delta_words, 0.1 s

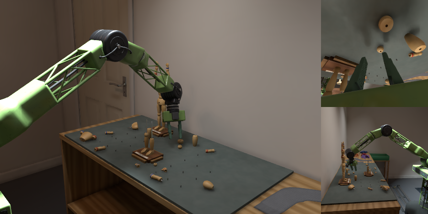R 82 584 1451, 9 92 -39, 97 -1 22, 41. Base. Camera 1487, 0 28 96, 100 -1 0

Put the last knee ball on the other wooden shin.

R right 21 down 10 near 15 cw 1 B500500500
